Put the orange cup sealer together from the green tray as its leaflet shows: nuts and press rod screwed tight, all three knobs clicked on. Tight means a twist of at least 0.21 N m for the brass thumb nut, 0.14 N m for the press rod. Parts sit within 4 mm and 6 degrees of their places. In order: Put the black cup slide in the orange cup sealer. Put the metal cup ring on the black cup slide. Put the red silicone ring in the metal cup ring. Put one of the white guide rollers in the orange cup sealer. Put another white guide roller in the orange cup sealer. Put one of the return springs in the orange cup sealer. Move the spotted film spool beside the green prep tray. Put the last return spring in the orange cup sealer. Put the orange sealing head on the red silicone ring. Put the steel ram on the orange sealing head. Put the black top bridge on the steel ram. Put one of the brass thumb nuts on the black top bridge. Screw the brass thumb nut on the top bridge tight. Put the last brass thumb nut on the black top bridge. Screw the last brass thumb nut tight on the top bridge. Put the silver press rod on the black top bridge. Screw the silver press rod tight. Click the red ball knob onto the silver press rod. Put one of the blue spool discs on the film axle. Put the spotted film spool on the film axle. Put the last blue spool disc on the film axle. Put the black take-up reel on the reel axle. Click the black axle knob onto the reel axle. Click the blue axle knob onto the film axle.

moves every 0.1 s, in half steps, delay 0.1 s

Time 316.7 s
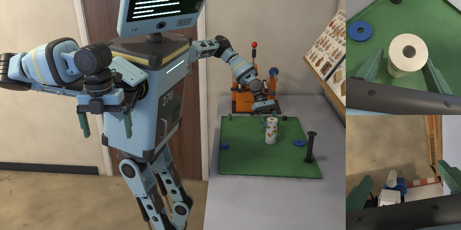C525 R449598436500600500599500484110e380558470 L613685599525571434406500465066e557599681

L506514486
L503508494
hold
hold
L498500501500500500474
hold
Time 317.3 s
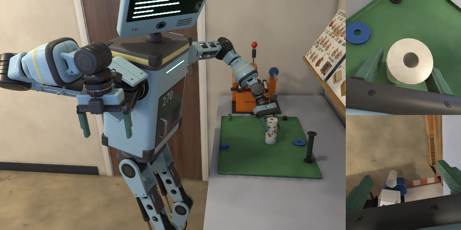C525 R449598437500600500599500484110e380558470 L615687596525570434407500465066e560601677

L500500500
hold
hold
hold
L500482500
L501464502502500499500
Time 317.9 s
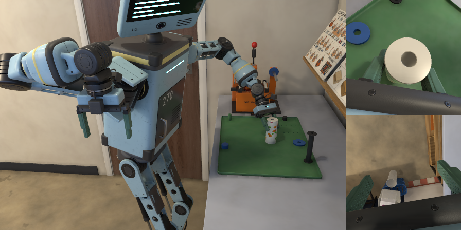C525 R449598437500600500599500484110e380558470 L614687596525571434406500465051e560601677

L506450508510500497500
L507444514519500497500e495458507
L514448522527500495500e487470514
L519460533532498492500e489484510
L524472537534498491500e494494505
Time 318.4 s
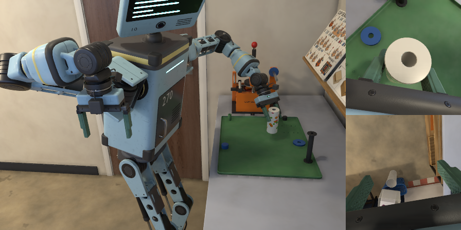C525 R449598436500600500599500484110e380558470 L617673601528581448407510465051e557592681

L526476541536498490500e496500505
L526480545537500492500e500502500
L524482546537500492500
L525480543537500492500
L523482544537500494500
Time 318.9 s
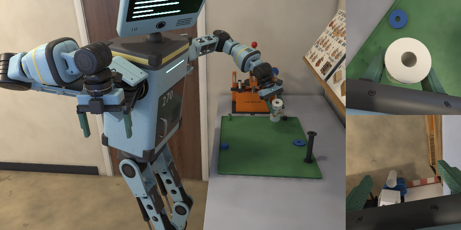C525 R449598437500600500599500484110e380558470 L623668612535590475409527470051e557591681

L522484547537500494500
L522484547537500494500
L521484548537500494500
L519484549537500494500
L519486549537500494500
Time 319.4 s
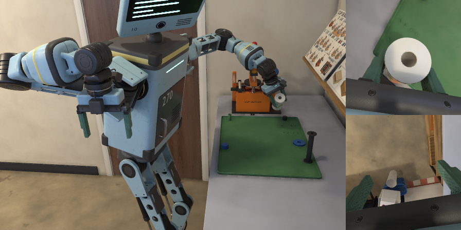C525 R449598437500600500599500484110e380558470 L630664625541591507411541482051e560589677

L519486549536500495500
L517484550536498495500
L516484552538498496500e509512491
L515486551538500496500
L514490552537500497500
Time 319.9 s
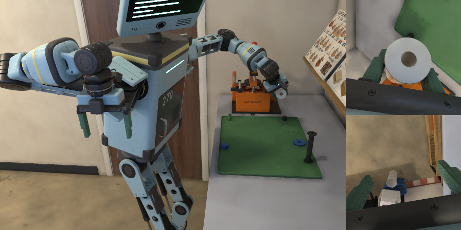C525 R449598437500600500599500484110e380558470 L635660640545580541413550499051e564590674

L514488552536498495500
L513488554536498495500
L512490561530498498500e497514504
L513494568522498500500
L510498562511500499500
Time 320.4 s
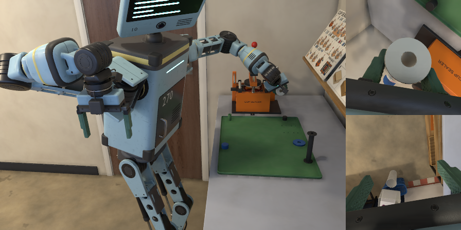C525 R449598436500600500599500484110e380558470 L638658655546564561414551511051e565592672

L507496544504500498500
L502498521
hold
hold
hold
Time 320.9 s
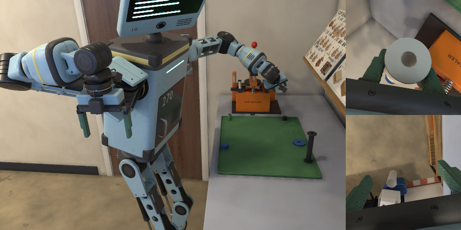C525 R449598437500600500599500484110e380558470 L640658663546562563415551513051e562593676

hold
L501498502
hold
L500498504
L502498508
L503498510
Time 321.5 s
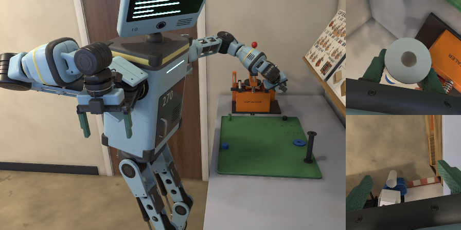C525 R449598437500600500599500484110e380558470 L640657664546562563415551513051e562593676

L500498509
L500498509
L500498509
L500500509
L503500510
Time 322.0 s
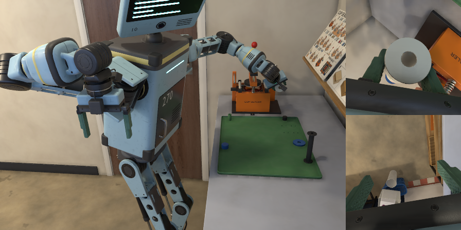C525 R449598436500600500599500484110e380558470 L640657666546562563415551512051e561593677

L501500506
hold
hold
L502498517
L506500537
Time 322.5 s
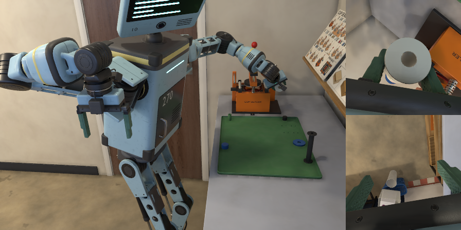C525 R449598436500600500599500484110e380558470 L641657668546562563415551512051e560593678

L510500562
L514500578
L514500587e479496520
L514500587
L515500585
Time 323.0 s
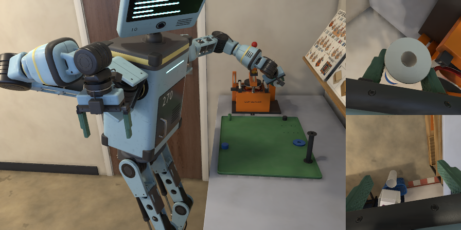C525 R449598437500600500599500484110e380558470 L644658687546562563415551513051e555593682

L513502577
L510502558
L506502537
L504500516
hold
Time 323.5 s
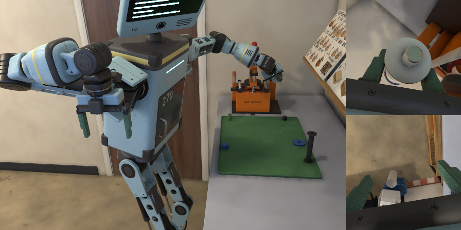C525 R449598436500600500599500484110e380558470 L646658703547561564415551513051e552594685

hold
L500502500500500500510
L499500498
L493490490
L484478479
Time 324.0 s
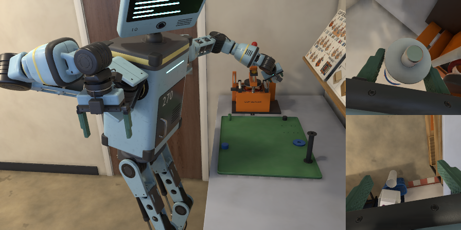C525 R449598437500600500599500484110e380558470 L646657702547561564415551513061e551594686

L476468467
L471462459
L469460453497500499500
L468466447491500500504
L470478443481498499500
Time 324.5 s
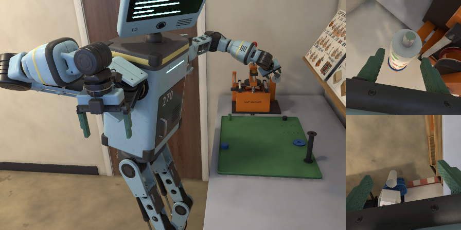C525 R449598436500600500599500484110e380558470 L639648692547562562415551512063e547593689

L473492440471498497500
L474504437464498496500
L477512435462498497500
L482520435462498497500
L484522436462498497500
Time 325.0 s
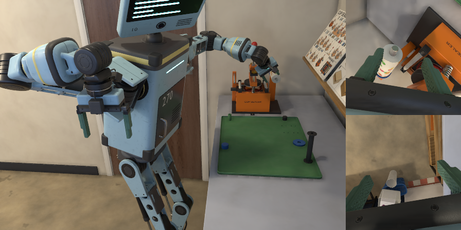C525 R449598437500600500599500484110e380558470 L632648675548577542417555495065e542593692

L483524437462498497500
L484526436463498499500
L486526435463498499500
L489526436463498499500
L489526436463496499500
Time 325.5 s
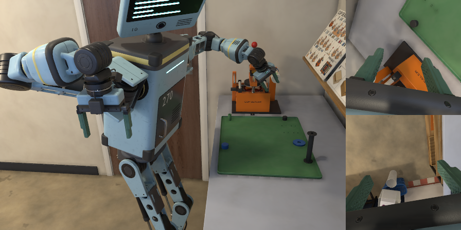C525 R449598437500600500599500484110e380558470 L628655657549586515418551475065e539593694

L489526436462496502500
L492528437462498502500
L494528437462498502500
L497530438462498502500
L500532439463498503500
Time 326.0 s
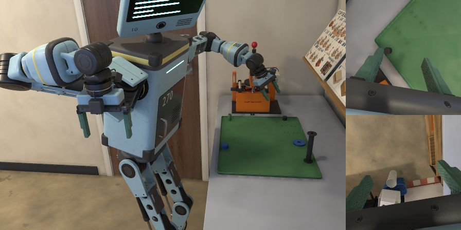C525 R449598437500600500599500484110e380558470 L625662640548586486419538456065e540594693

L502532440463498503500
L505532441463496503500e525498487
L509534443463498503500
L511530444463498503500
L509536452467498506500
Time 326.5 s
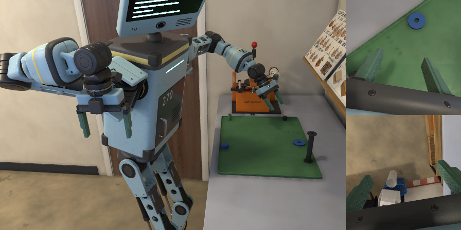C525 R449598437500600500599500484110e380558470 L627671623546578458419518445065e546594690

L513530457471500504500
L520534456475500504500
L529546448480498504500
L537560442486498503500
L542568437494500501500
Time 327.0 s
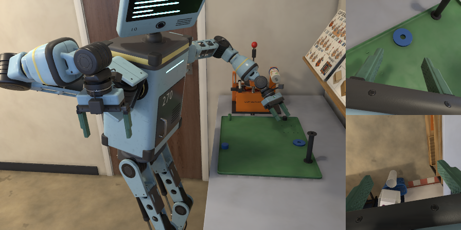C525 R449598437500600500599500484110e380558470 L634684608543568440419500441065e559603678

L541566440
L537558446
L528544458
L517528473499502498500
L509514486
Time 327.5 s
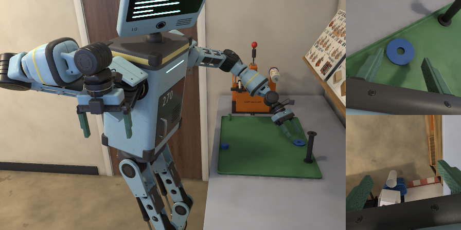C525 R449598436500600500599500484110e380558470 L643698596543567439419500442065e566617664

hold
hold
hold
L502500499
hold
hold
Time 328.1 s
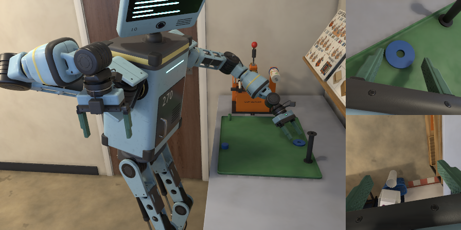C525 R449598437500600500599500484110e380558470 L643698595543567439418500442065e566618663

L507508496
L513516491
L515524485
L516524483500498500500
L512520485
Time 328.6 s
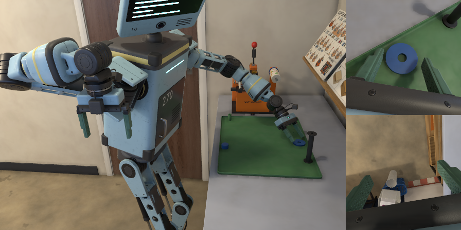C525 R449598437500600500599500484110e380558470 L646702593543567439418500442065e567622659

L510512488
L506508495
hold
L500500500
L498498501500500500482
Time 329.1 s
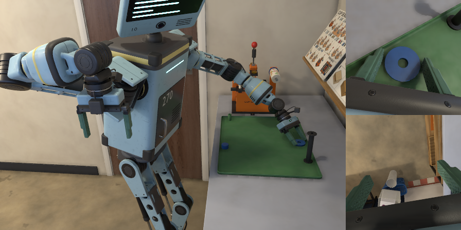C525 R449598437500600500599500484110e380558470 L648705591543567439419500442065e568625655

hold
L500500500
hold
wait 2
L500482500
L501462502502500499500
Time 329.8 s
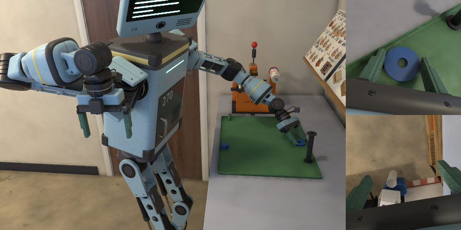C525 R449598437500600500599500484110e380558470 L648703591543567439419500442059e568624656

L505440509511500499500
L508428519521502498500e521412518
L515434537529502496500
L517454554536502495500
L519460562537502494500
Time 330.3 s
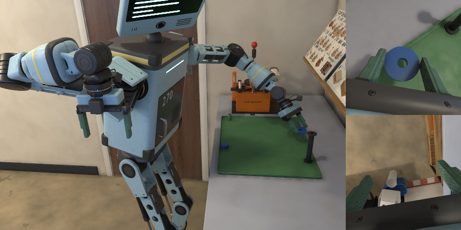C525 R449598436500600500599500484110e380558470 L650688596545575451418512444059e572607659

L517460566538502496500e500450509
L510460567538502496500e490472523
L506460567538502496500e485484528
L501460567537504497500e482492530
L496458565538504498500e480492531
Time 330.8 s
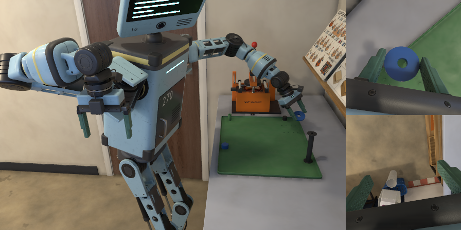C525 R449598437500600500599500484110e380558470 L653676616548585481418537456059e570594665

L487462566538504498500
L482464564538504498500
L477460564538504498500e478492527
L472464562538504500500e476496528
L467466562538504500500
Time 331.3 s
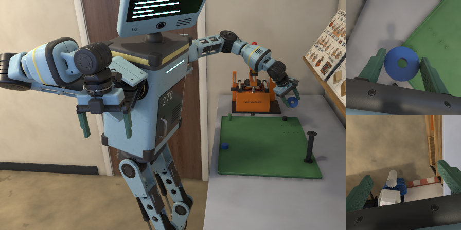C525 R449598437500600500599500484110e380558470 L648666632550586508418550472059e565591672

L465470562539502502500
L471470565538502503500
L477476568538504503500
L484482574538504503500
L493486576538502503500
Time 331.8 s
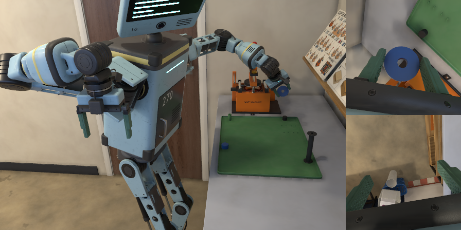C525 R449598437500600500599500484110e380558470 L640659650550579536417555494059e559590679

L499488580539502505500
L503490580537502506500
L505494583529500503500
L508496584519500501500
L508498566510500502500
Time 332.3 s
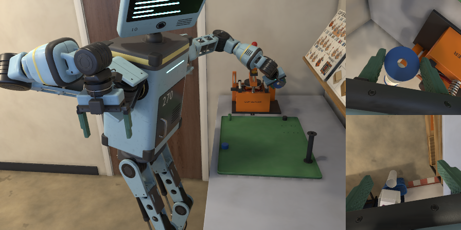C525 R449598436500600500599500484110e380558470 L641656675547565559415551512059e556592682

L505500540
L503500519
hold
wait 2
L500500500
L501500502500502500500
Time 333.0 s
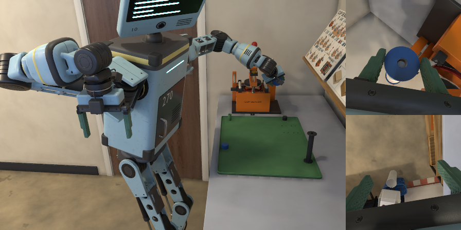C525 R449598437500600500599500484110e380558470 L642656681547564560415550513059e554592684

L500500504
L500500509
L501500511
L502500512
L501500511
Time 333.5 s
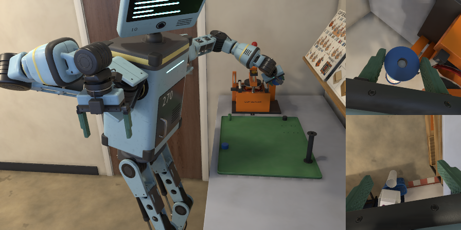C525 R449598437500600500599500484110e380558470 L642656683548564560415550514059e553592684

L501500511
L503500510
L503500510
L501500511
L502500512
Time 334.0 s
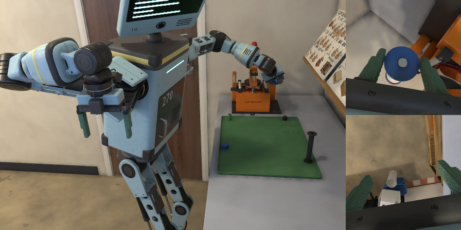C525 R449598437500600500599500484110e380558470 L643656686548564560415550514059e553592685

L504500512
L503500510
L502500508
hold
hold
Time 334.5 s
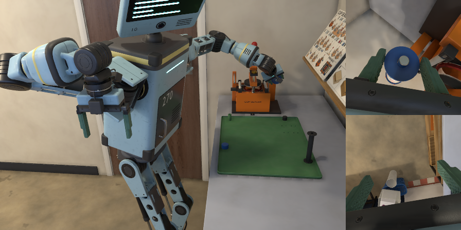C525 R449598436500600500599500484110e380558470 L643656688548564560415550514059e552593685

hold
hold
hold
L501500502503500501511
hold
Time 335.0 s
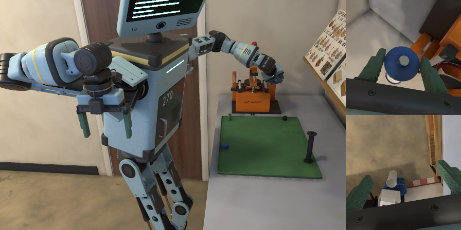C525 R449598436500600500599500484110e380558470 L643656688548564560415550514061e552593685

L500500500500500500500
hold
L498498496
L492488489
L483476475
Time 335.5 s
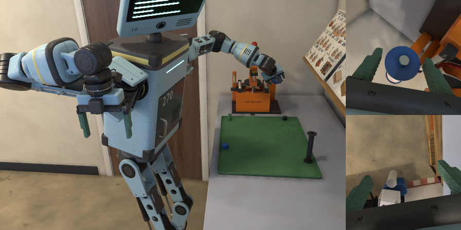C525 R449598437500600500599500484110e380558470 L643656688547564560414550514070e552593685

L471464459499504503500
L465460442500508504466
L464462424502516508500
L468472409503524514500
L470484400504528516500e513486491
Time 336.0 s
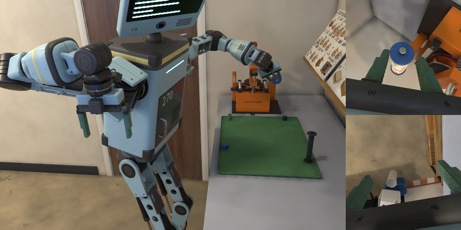C525 R449598437500600500599500484110e380558470 L634646673550566556414546522039e548592688

L475492396506528515500
L479498396505528513500
L483508394505530513500
L484512393507530512500
L484514393508530511500e547486453
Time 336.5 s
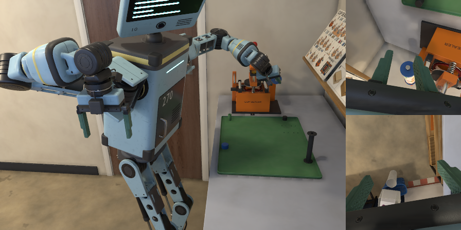C525 R449598437500600500599500484110e380558470 L628645644555570545419533548036e555589683

L485512395507530510500e547486448
L487510394505530509500e545488447
L485516395507530510500e546492442
L485512395508530507500e545492436
L485514395508530507500e542494433
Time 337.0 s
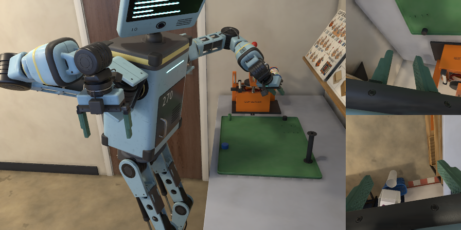C525 R449598437500600500599500484110e380558470 L624649615560572534433522571036e568586668

L487512394508530507500e539496428
L485512395507530505500e535496425
L485514395509532504500e532498422
L485512395510532502500e528500420
L485510395510530502500e522502418
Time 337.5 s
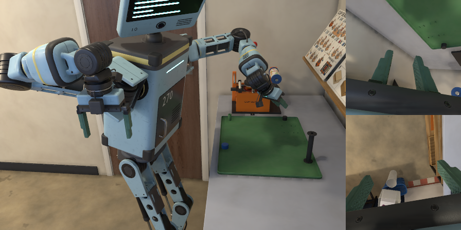C525 R449598437500600500599500484110e380558470 L620652586565573522456512589036e578585647

L485512395510530502500e519504416
L490514395510530502500e514504416
L493522397509530500500e510510416
L505524407508528498500
L519536433506520499500
